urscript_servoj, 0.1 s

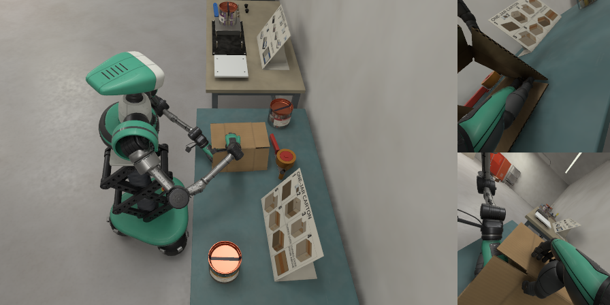R joints 44 38 -31 100 95 -75 -52, 483 -76 917, 3 33 -94, 5 94 33, 54, tips 15 16 125, 20 85 126, 4 86 125, -12 86 122, -27 87 110. L joints 18 23 -51 111 7 -54 22, 413 -50 732, 14 -12 -98, -78 60 -18, 31, tips 56 -104 75, 28 -145 93, 5 -154 101, -18 -145 98, -40 -123 85. Torso joints 231. Base. Camera 280 -1173 2209, 12 63 -77, 99 -14 4
servoj([0.7658, 0.6609, -0.5370, 1.7422, 1.6589, -1.3080, -0.9155]) # right
rq_move(110) # right
set_thumb([0.015, 0.016, 0.125]) # right
set_index([0.020, 0.085, 0.126]) # right
set_middle([0.004, 0.086, 0.125]) # right
set_ring([-0.012, 0.086, 0.122]) # right
set_little([-0.027, 0.087, 0.110]) # right
servoj([0.3226, 0.3941, -0.8964, 1.9456, 0.1256, -0.9446, 0.3784]) # left
rq_move(172) # left
set_thumb([0.056, -0.104, 0.075]) # left
set_index([0.028, -0.145, 0.093]) # left
set_middle([0.005, -0.154, 0.101]) # left
set_ring([-0.018, -0.145, 0.098]) # left
set_little([-0.040, -0.123, 0.085]) # left
set_torso([0.231])
set_base([0.000, 0.000, 0.0000])

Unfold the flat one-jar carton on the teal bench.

servoj([0.7633, 0.6615, -0.5438, 1.7331, 1.6508, -1.3114, -0.9209]) # right
rq_move(157) # right
set_thumb([0.016, 0.025, 0.123]) # right
set_index([0.020, 0.077, 0.126]) # right
set_middle([0.004, 0.075, 0.125]) # right
set_ring([-0.012, 0.077, 0.122]) # right
set_little([-0.028, 0.079, 0.109]) # right
servoj([0.3297, 0.3916, -0.8998, 1.9438, 0.1317, -0.9479, 0.3717]) # left
rq_move(168) # left
set_index([0.031, -0.148, 0.088]) # left
set_middle([0.005, -0.153, 0.102]) # left
set_base([0.000, 0.000, 0.0001])
